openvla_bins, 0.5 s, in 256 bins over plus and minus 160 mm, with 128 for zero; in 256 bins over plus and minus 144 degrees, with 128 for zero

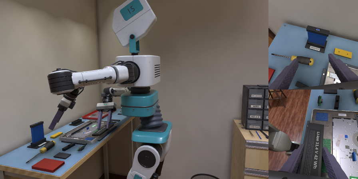R -199 245 1239, -7 89 -46, -94 9 33, 55. L -437 186 1054, -52 84 14, -10 -22 97, 90. Base. Camera 449, -2 -99 -14

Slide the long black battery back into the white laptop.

128 128 128 128 128 128 90 141 102 142 127 162 136 178 128 128 128
